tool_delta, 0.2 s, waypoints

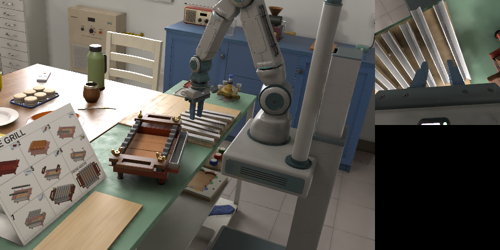R 88 700 1587, 0 100 0, -65 0 -76, 36. Base. Camera 802, 3 43 90, 100 -7 0

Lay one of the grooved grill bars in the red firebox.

R500495520500500480500 B500500500
